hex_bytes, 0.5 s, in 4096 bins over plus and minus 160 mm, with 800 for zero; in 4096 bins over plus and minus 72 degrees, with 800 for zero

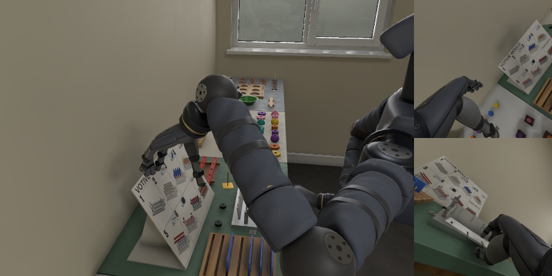R 267 784 1120, -69 67 28, -61 -75 26, 13, tips 15 27 124, 15 66 125, 6 44 74, -10 40 66, -21 39 60. L -66 386 671, 0 100 0, 85 0 -52, 96, tips 15 12 123, 21 -106 124, 4 -106 125, -13 -107 122, -28 -104 102. Base. Camera 813, 0 41 91, 100 1 0

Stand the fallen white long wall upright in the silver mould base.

7F28178618038027EDF0F8018407F38097CC7F58007FD7E07F98007F0800800800800800800800800800000800800800800800800800800800800800800800800800800800800
